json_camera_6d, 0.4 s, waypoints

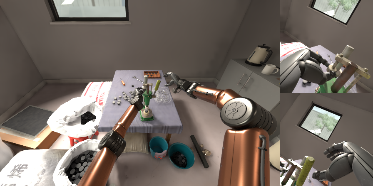R 171 -83 787, -54 17 82, -10 -98 14, 50, tips 12 8 105, 18 71 105, 3 71 105, -10 72 102. L 28 -31 936, 65 -27 71, 74 41 -53, 6, tips 13 -26 104, 13 -52 104, 5 -37 54, -8 -34 49. Camera 881, 0 -79 -61
{"right": {"position": [0.171, -0.083, 0.787], "rotation": [-0.835, 0.007, -0.550, -0.102, -0.985, 0.142], "gripper": 0.050, "thumb": [0.012, 0.008, 0.105], "index": [0.018, 0.071, 0.105], "middle": [0.003, 0.071, 0.105], "ring": [-0.010, 0.072, 0.102]}, "left": {"position": [0.028, -0.031, 0.936], "rotation": [0.150, -0.872, -0.466, 0.741, 0.411, -0.531], "gripper": 0.006, "thumb": [0.013, -0.026, 0.104], "index": [0.013, -0.052, 0.104], "middle": [0.005, -0.037, 0.054], "ring": [-0.008, -0.034, 0.049]}}

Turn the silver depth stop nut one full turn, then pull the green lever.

{"right": {"position": [0.173, -0.083, 0.788], "rotation": [-0.833, -0.007, -0.553, -0.089, -0.985, 0.146], "gripper": 0.051, "thumb": [0.012, 0.008, 0.105], "index": [0.018, 0.071, 0.105], "middle": [0.003, 0.071, 0.105], "ring": [-0.010, 0.071, 0.102]}, "left": {"position": [0.028, -0.031, 0.939], "rotation": [0.182, -0.857, -0.481, 0.621, 0.480, -0.620], "gripper": 0.000, "thumb": [0.015, -0.044, 0.097], "index": [0.015, -0.040, 0.099], "middle": [0.005, -0.038, 0.053], "ring": [-0.008, -0.035, 0.047]}}
